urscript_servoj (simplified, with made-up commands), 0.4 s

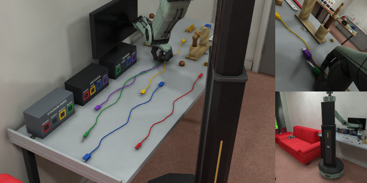R joints 73 35 46 -34 -96 114, 129 -574 0, 1 0 -100, -99 11 -1, 0, tips 21 42 128, 26 67 131, 8 53 77, -14 51 68. Torso joints 720. Base. Camera 142 1333 1073, 6 -83 -56, -100 -7 0
servoj([1.2772, 0.6092, 0.7975, -0.5850, -1.6712, 1.9974])
rq_move(255)
set_thumb([0.021, 0.042, 0.128])
set_index([0.026, 0.067, 0.131])
set_middle([0.008, 0.053, 0.077])
set_ring([-0.014, 0.051, 0.068])
set_torso([0.720])
set_base([0.000, 0.000, 0.0000])

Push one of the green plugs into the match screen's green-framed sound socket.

servoj([1.2720, 0.5739, 0.9073, -0.6041, -1.7150, 1.9432])
set_thumb([0.024, 0.057, 0.121])
set_index([0.028, 0.052, 0.122])
set_middle([0.008, 0.054, 0.076])
set_ring([-0.013, 0.051, 0.067])
set_base([0.000, 0.000, 0.0002])
